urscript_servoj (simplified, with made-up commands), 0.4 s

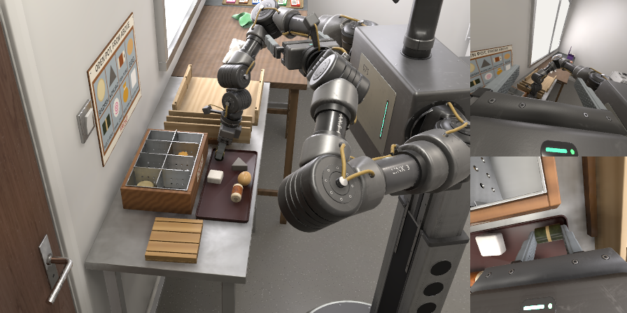R joints 79 64 -115 111 -49 -30 -36, 441 -438 31, 26 -7 -96, -24 -97 0, 48. L joints 99 31 -56 143 -37 -17 -52, 322 -52 596, 9 -99 -7, -100 -9 -2, 110. Torso joints 847. Base. Camera 633 1022 1068, -13 -80 -58, -99 16 1
right: servoj([1.3765, 1.1173, -2.0132, 1.9410, -0.8518, -0.5149, -0.6347])
right: rq_move(144)
left: servoj([1.7260, 0.5360, -0.9788, 2.5016, -0.6380, -0.3013, -0.9125])
left: rq_move(0)
set_torso([0.847])
set_base([0.000, 0.000, 0.0000])

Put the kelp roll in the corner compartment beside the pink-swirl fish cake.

right: servoj([1.4914, 1.1527, -1.9684, 2.0397, -1.0149, -0.4672, -0.5706])
right: rq_move(146)
left: servoj([1.7255, 0.5374, -0.9782, 2.5023, -0.6376, -0.3006, -0.9126])
